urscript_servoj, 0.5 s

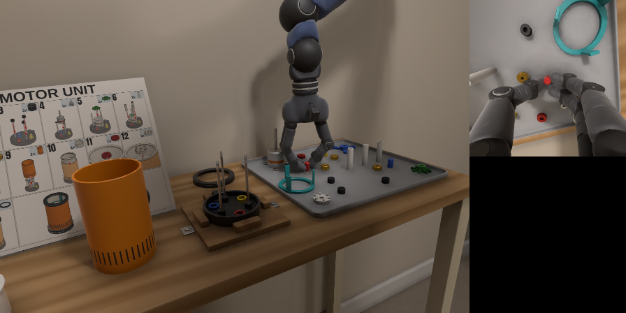R joints 88 53 -125 117 -59 -17 105, 565 -336 23, -1 -1 -100, 71 70 -2, 4, tips 0 -14 173, 15 13 175, -15 11 175. Torso joints 900. Base. Camera 163 308 307, 68 -66 -32, -71 -70 -7
servoj([1.5350, 0.9232, -2.1732, 2.0402, -1.0214, -0.2910, 1.8352])
rq_move(249)
set_thumb([0.000, -0.014, 0.173])
set_index([0.015, 0.013, 0.175])
set_middle([-0.015, 0.011, 0.175])
set_torso([0.900])
set_base([0.000, 0.000, 0.0000])

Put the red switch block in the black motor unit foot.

servoj([1.5476, 0.9368, -2.1652, 2.0642, -1.0345, -0.2927, 1.8470])
rq_move(224)
set_thumb([0.000, -0.021, 0.177])
set_index([0.015, 0.019, 0.178])
set_middle([-0.015, 0.020, 0.178])
